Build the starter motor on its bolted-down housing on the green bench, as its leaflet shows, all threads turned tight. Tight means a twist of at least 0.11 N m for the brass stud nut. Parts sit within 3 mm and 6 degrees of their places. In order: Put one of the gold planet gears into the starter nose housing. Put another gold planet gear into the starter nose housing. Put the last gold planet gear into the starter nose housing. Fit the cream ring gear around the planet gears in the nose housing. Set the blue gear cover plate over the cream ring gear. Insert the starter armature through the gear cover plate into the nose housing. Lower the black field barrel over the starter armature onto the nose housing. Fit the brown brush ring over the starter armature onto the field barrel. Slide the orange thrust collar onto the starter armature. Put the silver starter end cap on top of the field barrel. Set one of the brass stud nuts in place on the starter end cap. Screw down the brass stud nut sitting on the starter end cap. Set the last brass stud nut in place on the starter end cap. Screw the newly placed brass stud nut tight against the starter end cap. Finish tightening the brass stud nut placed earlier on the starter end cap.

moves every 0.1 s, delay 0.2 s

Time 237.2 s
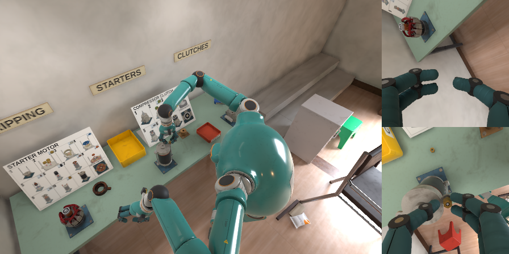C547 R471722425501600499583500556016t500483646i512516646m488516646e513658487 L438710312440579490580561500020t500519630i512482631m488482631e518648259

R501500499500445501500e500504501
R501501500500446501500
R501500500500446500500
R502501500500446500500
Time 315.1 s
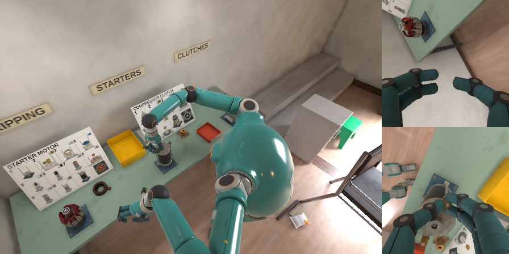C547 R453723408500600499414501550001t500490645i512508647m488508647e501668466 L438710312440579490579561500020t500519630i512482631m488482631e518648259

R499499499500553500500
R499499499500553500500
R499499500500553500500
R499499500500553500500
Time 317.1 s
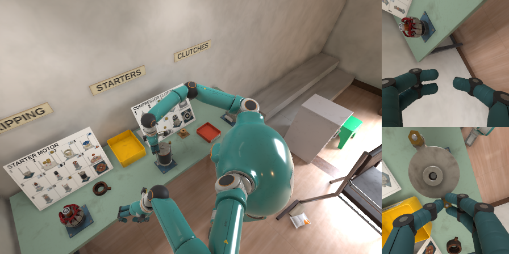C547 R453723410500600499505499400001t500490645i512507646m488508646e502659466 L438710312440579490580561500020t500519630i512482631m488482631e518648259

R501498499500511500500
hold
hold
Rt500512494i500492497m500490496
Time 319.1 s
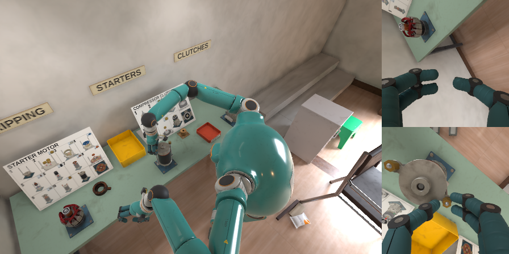C547 R453722410500600499490499401016t500483645i512516646m488516646e503658465 L438710312440579490580561500020t500519630i512482631m488482631e518648259

R499500499500447500500
R499500499500446500500
R499500499500446500500
R499500499500446500500
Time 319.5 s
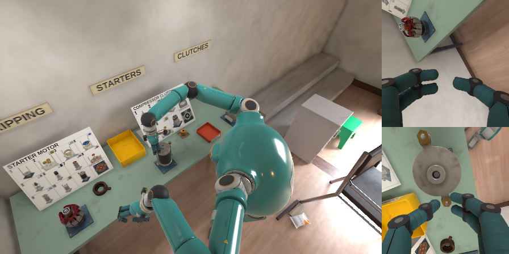C547 R452721409500600499561499420016t500483645i512516646m488516646e502661466 L438710312440579490580561500020t500519630i512482631m488482631e518648259

R499500499500446500500
R500501499500446501500
R500500498500446501500
R500499498500446500500
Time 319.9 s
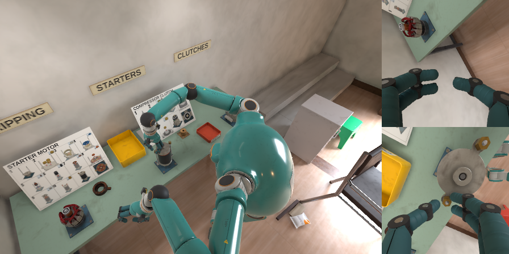C547 R452722409500600499599500490016t500483645i512516646m488516646e502663466 L438710312440579490580561500020t500519630i512482631m488482631e518648259

R501500499500446500500
R501501499500446500500
R501500499500446500500
R501500499500449500500
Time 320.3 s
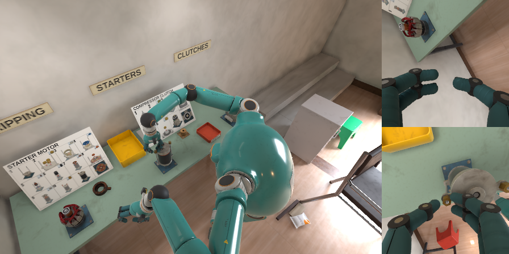C547 R452722408500600499575501566016t500483645i512516646m488516646e501665465 L438710312440579490579561500020t500519630i512482631m488482631e518648259

R501502500500461501500
R501504500500475501500
R500503500500488500500
hold
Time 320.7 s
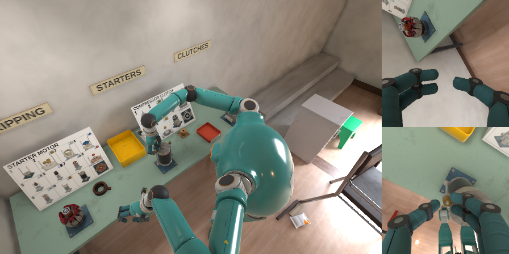C547 R453722408500600499526501597016t500483645i512516646m488516646e501667466 L438710312440579490579561500020t500519630i512482631m488482631e518648259

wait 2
R500501501500500500500
R500502501500499500500t500504500i500496500m500496500
Rt500505500i500495500
Rt500505500m500496500
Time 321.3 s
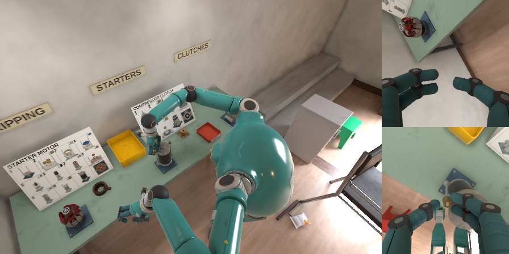C547 R453723408500600499522501597016t500483645i512516646m488516646e501667466 L438710312440579490579561500020t500519630i512482631m488482631e518648259

Rt500505500i500495500m500496500
Rt500501500i500495500m500496500
Rt500499500i500494500m500496500
Ri500493499m500498500
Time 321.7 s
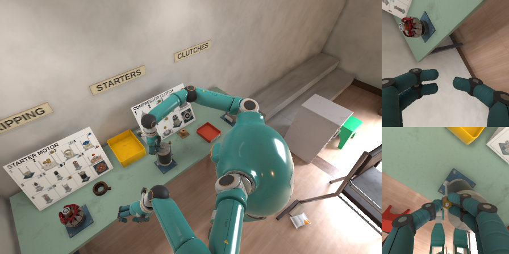C547 R453723408500600499522501598006t500487646i512510648m488510647e501667466 L438710312440579490579561500020t500519630i512482631m488482631e518648259

Rt500506498i500496498m500498499
Rt500513495i500493496m500494497
Rt500519492i500488494m500490495
R501500500t500518491i500487493m500489495
Rt500511494i500490495m500494497
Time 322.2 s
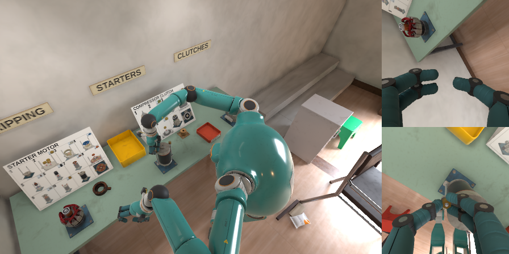C547 R453723408500600499522501598003t500489645i512509647m488509646e501667466 L438710312440579490580561500020t500519630i512482631m488482631e518648259

Rt500512495i500488495m500493498
Rt500513494i500487495m500492497
R501500500500504500500t500515493i500486494m500491497
R500500500500522500500t500516492m500491496
R500500501500541499500i500486493
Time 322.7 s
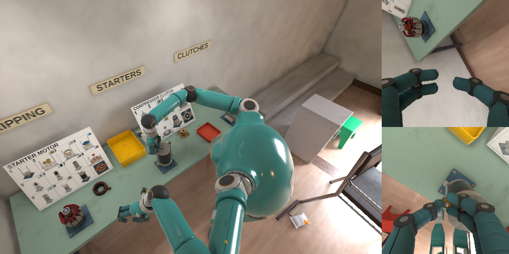C547 R453723408500600499524501597002t500490645i512509647m488508646e501667466 L438710312440579490579561500020t500519630i512482631m488482631e518648259

R500500501500551499500
R500500501500553500500e501493500
R500500501500553500500
R500499501500553500500
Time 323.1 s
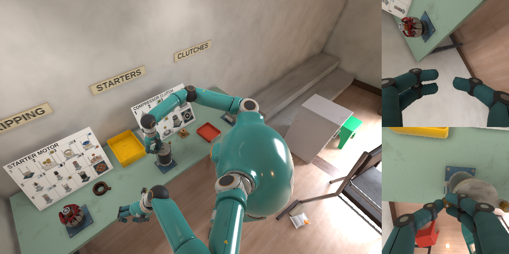C547 R452723409500600499586501551001t500490645i512508646m488508646e501665465 L438710312440579490579561500020t500519630i512482631m488482631e518648259

R501499502500553500500i500489495m500490496
R501500502500552500500
R501499501500552500500
R501499501500553500500
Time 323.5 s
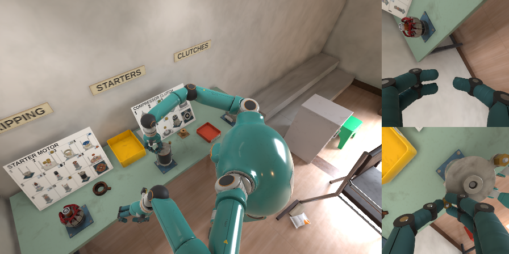C547 R452723409500600499599500484001t500490645i512507646m488508646e502664466 L438710312440579490580561500020t500519630i512482631m488482631e518648259

R501499501500552500500
R502499501500549500500
R501499501500531500500
R501499500t500515493i500491496m500491496
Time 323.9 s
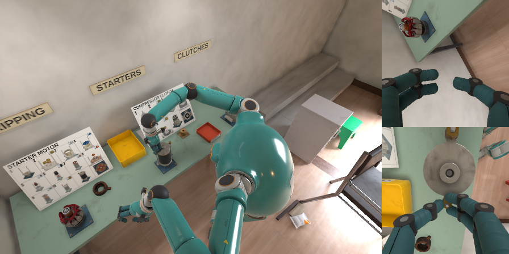C547 R452723410500600499559500419001t500490645i512507646m488508646e502662466 L438710312440579490580561500020t500519630i512482631m488482631e518648259

Rt500516492i500489496m500490495
Rt500515493i500491496m500491496
Rt500512495i500492497m500493497
Rt500504498i500497499m500497499
Rt500499500i500501500m500501500
Rt500498500i500502500m500502500
Rt500497500i500504500m500503500
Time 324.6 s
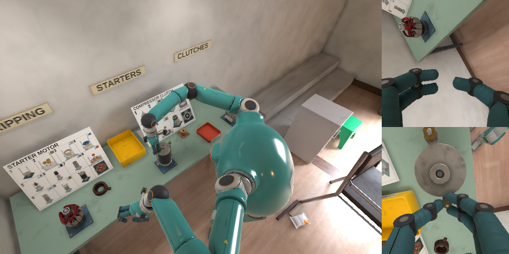C547 R452723410500600499551500414003t500488646i512508646m488509646e502662466 L438710312440579490579561500020t500519630i512482631m488482631e518648259

Rt500496500i500504500m500504500
Rt500496500i500506500m500505500
Rm500505500
Rm500503500
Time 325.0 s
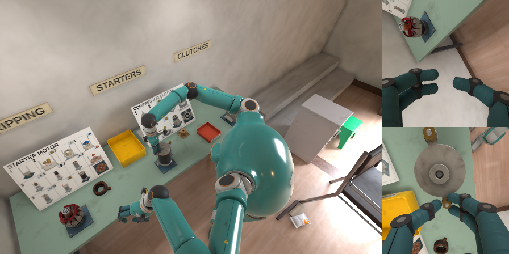C547 R453723410500600499552499414012t500484646i512513646m488513646e502661466 L438710312440579490579561500020t500519630i512482631m488482631e518648259

hold
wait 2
R500499500500499500500
R500497500500493500500
R499496500500483500500
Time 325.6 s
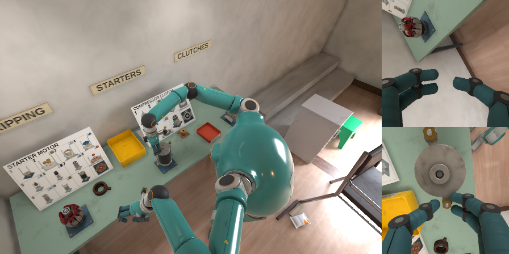C547 R453723410500600499552499415016t500483646i512516646m488516646e502661466 L438710312440579490580561500020t500519630i512482631m488482631e518648259

R499497500500467500500
R500499499500454500500
R500500499500448500500
R500500498500446500500
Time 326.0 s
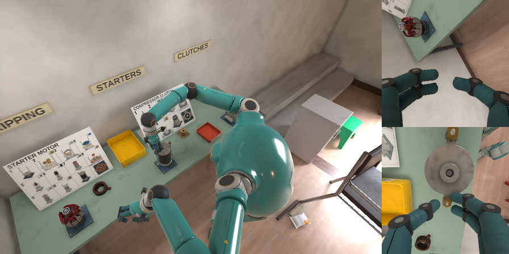C547 R452722409500600499585500447016t500483646i512516646m488516646e502662466 L438710312440579490579561500020t500519630i512482631m488482631e518648259

R499500498500446500500
R500500499500446500500
R501500499500446500500
R501500499500446500500
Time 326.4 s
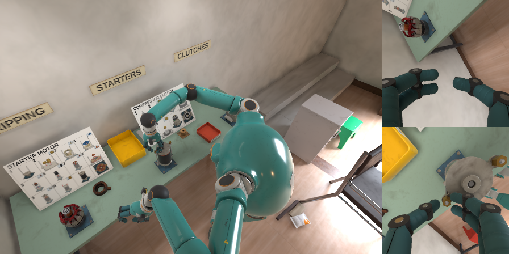C547 R452722409500600499597500525016t500483646i512516646m488516646e501664465 L438710312440579490579561500020t500519630i512482631m488482631e518648259

R501500499500446500500
R501500499500446500500
R501500499500446500500
R501500500500446500500
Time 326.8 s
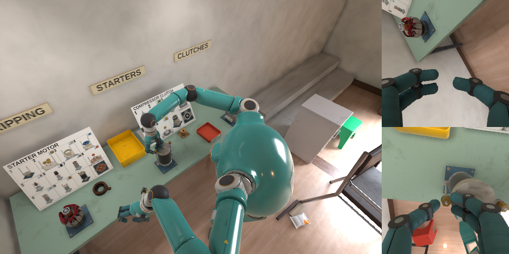C547 R453722408500600499538501592016t500483646i512516646m488516646e501666465 L438710312440579490579561500020t500519630i512482631m488482631e518648259

R502500500500446500500
R502501500500448500500
R501503500500461500500
R500504501500476500500
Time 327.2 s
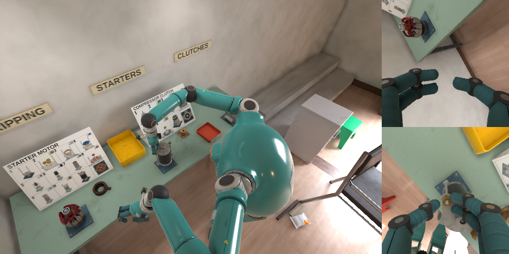C547 R453722408500600499469501595016t500483646i512516646m488516646e501667466 L438710312440579490579561500020t500519630i512482631m488482631e518648259

R500503500500488500500
R500501500
hold
hold
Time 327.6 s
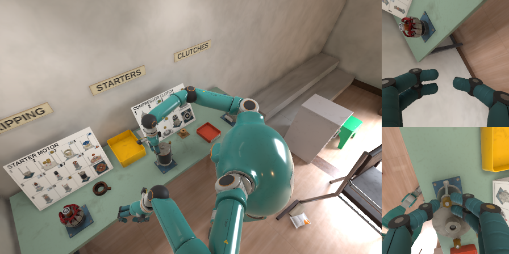C547 R453723408500600499448501586016t500483646i512516646m488516646e501668466 L438710312440579490579561500020t500519630i512482631m488482631e518648259

R500501500499498500500
R500502500499495500500t500505500i500496500m500497500
Ri500495500m500496500
Rt500506500
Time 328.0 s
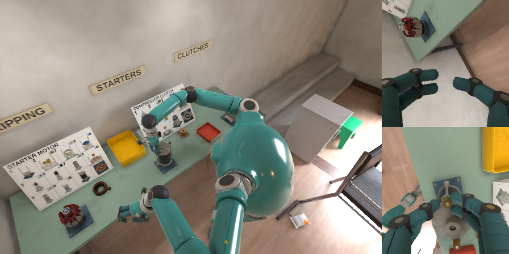C547 R453723408500600499445501584015t500484646i512515646m488516646e501669466 L438710312440579490579561500020t500519630i512482631m488482631e518648259

Rt500506500i500501500m500496501
Rt500501500i500501500m500496501
R500501500m500496501
Rt500507497i500494498m500497498
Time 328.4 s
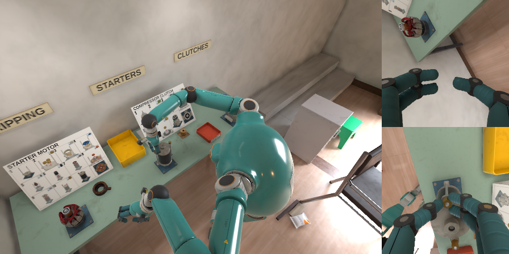C547 R453723408500600499445501583008t500488646i512514647m488512647e501669466 L438710312440579490579561500020t500519630i512482631m488482631e518648259

Rt500518492i500487495m500490495
Rt500526486i500481492m500484492
Rt500525485i500481491m500483492
Rt500525485i500479490
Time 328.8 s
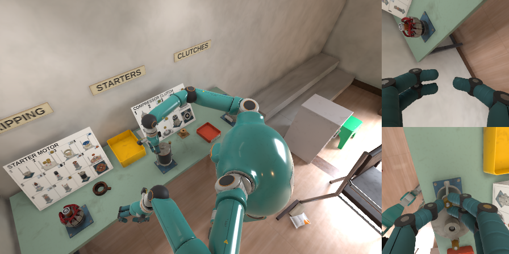C547 R453723408500600499445501583002t500491645i512512646m488509645e501669466 L438710312440579490580561500020t500519630i512482631m488482631e518648259

Rm500485493
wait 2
R499501501500501500500
R499501501500510500500
R499501501500520499500
R499501501500524499500
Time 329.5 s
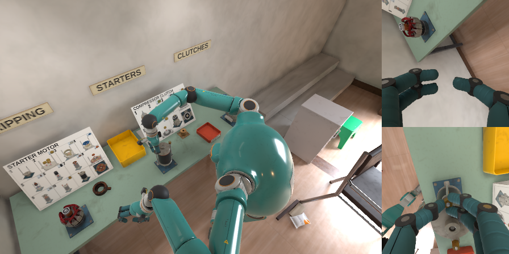C547 R453723408500600499447501585001t500492645i512511646m488508645e501669466 L438710312440579490579561500020t500519630i512482631m488482631e518648259

R499501501500525500500
R500500501500525500500
R499500501500525499500
R499500501500525499500
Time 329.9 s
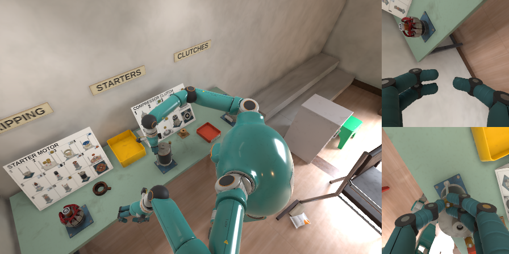C547 R453723408499600499479501598000t500492645i512510645m488508645e501668466 L438710312440579490579561500020t500519630i512482631m488482631e518648259

R500500501500524500500
R500500501500524500500
R500500501500523500500e500495500
R500500501500515500500
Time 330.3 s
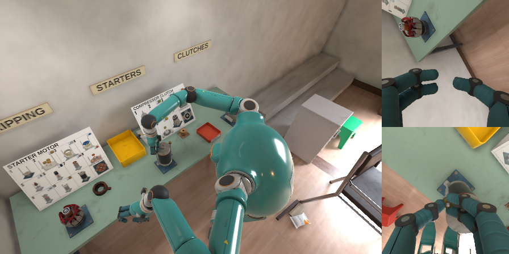C547 R453723408500600499520501598000t500492645i512510645m488508645e501668466 L438710312440579490580561500020t500519630i512482631m488482631e518648259

hold
hold
hold
R501500501500505500500
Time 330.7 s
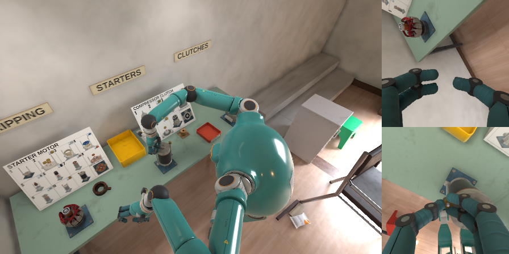C547 R452723408500600499532501595000t500492645i512510645m488508645e501667466 L438710312440579490580561500020t500519630i512482631m488482631e518648259

R501500501500509499500
R501500501500511499500
R502500501500511500500
R502500501500510500500
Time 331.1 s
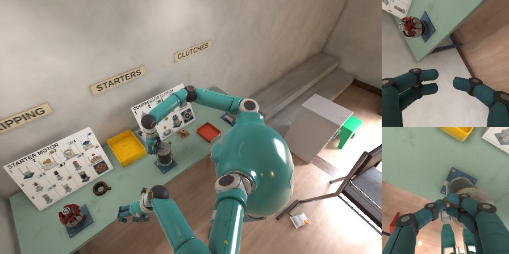C547 R452723408500600499540501592000t500492645i512510645m488508645e501667465 L438710312440579490580561500020t500519630i512482631m488482631e518648259

R502500500500510499500
R502500500500511499500
R502500500500511500500
R502500501500511500500
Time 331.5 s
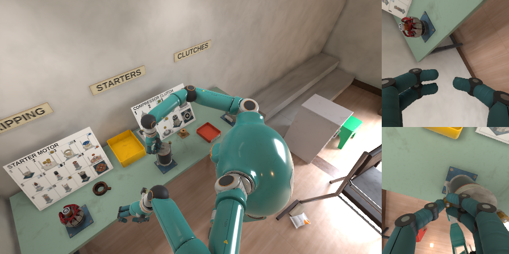C547 R452723408500600499555501583000t500492645i512510645m488508645e501666465 L438710312440579490580561500020t500519630i512482631m488482631e518648259

R502500501500511500500
R502500500500511499500
R502500500500510499500
R502500500500510499500
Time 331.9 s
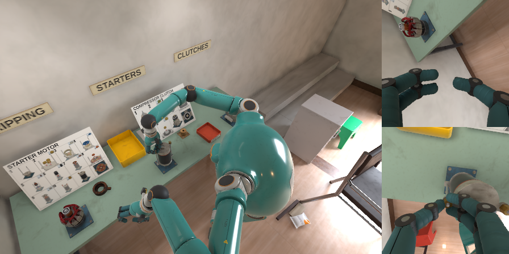C547 R452723408499600499566501575000t500492645i512509645m488508645e501666465 L438710312440579490580561500020t500519630i512482631m488482631e518648259

R502500500500510500500i500482491m500486493
R502500500500508500500
R502500500500505500500
R502500500500504499500
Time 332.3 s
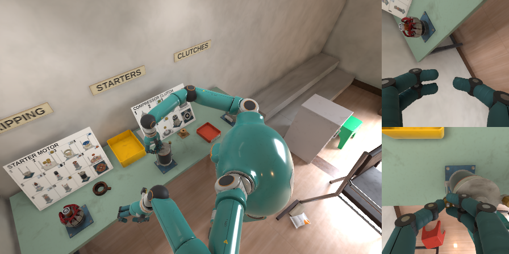C547 R452723408500600499576501565000t500492645i512509645m488508645e501666465 L438710312440579490580561500020t500519630i512482631m488482631e518648259

R502500500500504499500
R502500500500504500500
R502500500500504500500
R502500500500506500500
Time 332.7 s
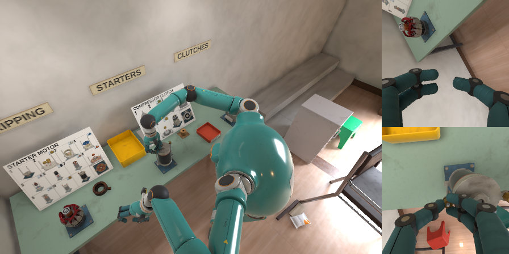C547 R452723408500600499580501560000t500492645i512509645m488508645e501666465 L438710312440579490580561500020t500519630i512482631m488482631e518648259

R502500500500508499500
R502500500500506499500
hold
R502500500500501500500
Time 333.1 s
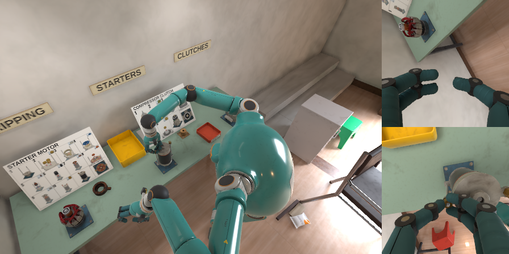C547 R452723408500600499585501553000t500492645i512509645m488508645e501666465 L438710312440579490580561500020t500519630i512482631m488482631e518648259

hold
hold
R502500500500505500500
R502500500500509500500
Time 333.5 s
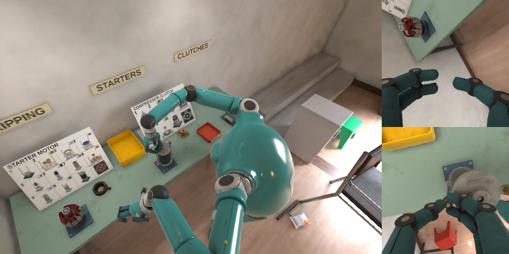C547 R452723408500600499586501552000t500492645i512509645m488508645e501666465 L438710312440579490580561500020t500519630i512482631m488482631e518648259

R502500499500510499500
R502500499500510499500
R502500499499511500500
R503500499499510500500
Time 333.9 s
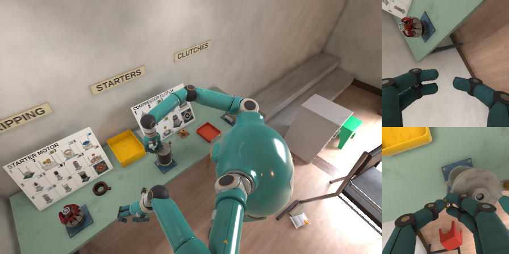C547 R452723408500600499591500541000t500492645i512509645m488508645e501665465 L438710312440579490580561500020t500519630i512482631m488482631e518648259

R503500499500508500500
R502500499500505499500
R502500499500504499500
R503500499500504500500
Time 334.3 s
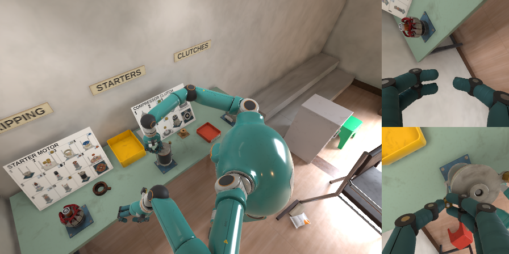C547 R452723408499600499596501529000t500492645i512509645m488509645e501665465 L438710312440579490580561500020t500519630i512482631m488482631e518648259

R503500499500504500500
R502500499499504499500
R502500499499504499500
R503500499500504500500
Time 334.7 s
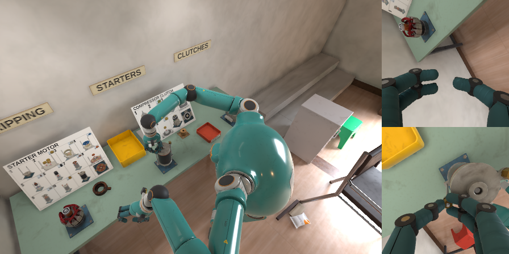C547 R452723409500600499597501524000t500492645i512509645m488508645e501665465 L438710312440579490580561500020t500519630i512482631m488482631e518648259

R503500499500504500500
R502500499500503499500
R502500499500503499500
R503500499500504500500
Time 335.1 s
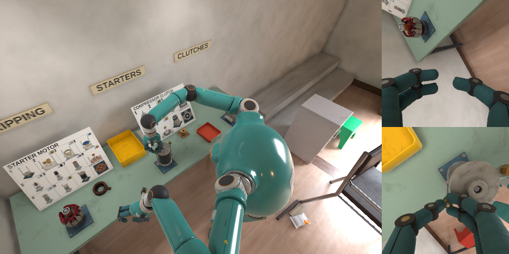C547 R452723409500600499598500519000t500492645i512509645m488509645e501665465 L438710312440579490580561500020t500519630i512482631m488482631e518648259

R503500499499504500500
R503500499499504500500
R502500498500504499500
R502500498500504499500
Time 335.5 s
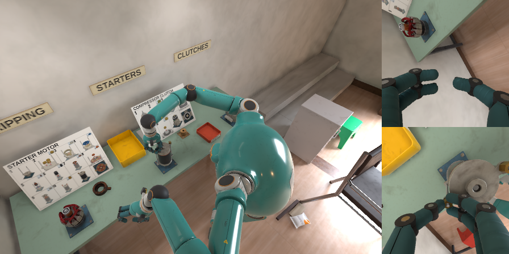C547 R452723409500600499599501514000t500492645i512509645m488509645e501665466 L438710312440579490580561500020t500519630i512482631m488482631e518648259

R503500498500504500500
R500500500500500500500
hold
hold
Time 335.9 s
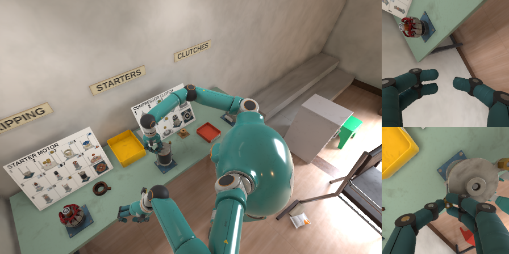C547 R452723409500600499600500510000t500492645i512509645m488509645e501665465 L438710312440579490580561500020t500519630i512482631m488482631e518648259

hold
hold
R501500500500501500500
R501500500500504500500
R501500499500507500500
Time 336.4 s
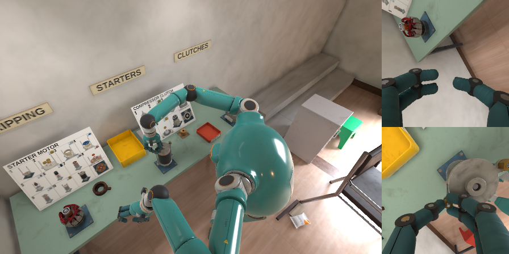C547 R452723409500600499599500511000t500492645i512509645m488509645e501665465 L438710312440579490580561500020t500519630i512482631m488482631e518648259

R501500499500508500500
R501500499500508500500
R501500499500508500500
R501500499499508500500
